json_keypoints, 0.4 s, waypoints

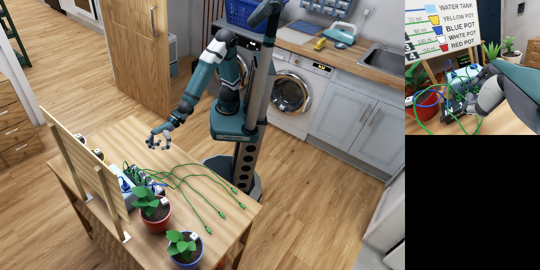R 377 447 174, -3 80 -60, 99 10 9, 13, tips 17 27 106, 17 67 108, 6 44 74. Base. Camera 171 1245 1038, 1 -73 -69, -100 -6 4
{"arm": {"points": [380.6, 351.0, 246.3, 360.2, 444.9, 172.5, 393.3, 448.4, 175.4], "thumb": [16.9, 26.8, 106.2], "index": [17.4, 66.8, 108.2], "middle": [5.8, 43.5, 73.7]}, "base": [0.0, 0.0, 0.000]}

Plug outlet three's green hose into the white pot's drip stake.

{"arm": {"points": [255.3, 382.4, 266.7, 209.4, 456.9, 182.9, 240.0, 470.3, 184.7], "thumb": [17.0, 26.7, 106.3], "index": [17.3, 66.7, 108.2], "middle": [5.7, 43.6, 73.8]}}
